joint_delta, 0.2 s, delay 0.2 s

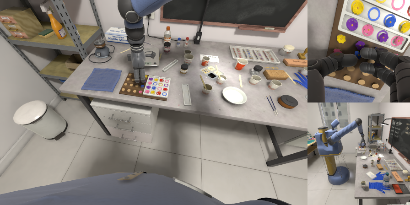R joints 123 -2 -120 104 -52 24 0, 642 193 38, 1 0 -100, -96 -28 -1, 4, tips 0 -14 158, 15 12 160, -15 13 159. Torso joints 480. Base. Head 11 53. Camera 129 14 527, 59 12 -80, 19 -98 0

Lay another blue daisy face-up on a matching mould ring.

R513561478562506477484499t500500501i500499500m500500501 B500500501
